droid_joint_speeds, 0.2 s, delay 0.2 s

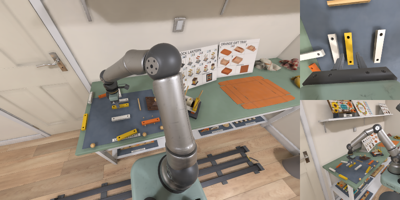R joints -6 29 31 101 -17 55 134, 485 253 46, -1 0 -100, -100 0 1, 37. Torso joints 379. Base. Camera 8 133 588, 64 -15 -75, -22 -98 0

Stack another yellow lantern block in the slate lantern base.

[-0.02, 0.04, -0.03, 0.02, -0.02, -0.05, 0.02, 0.66, 0.000, 0.000, 0.000, 0.00]
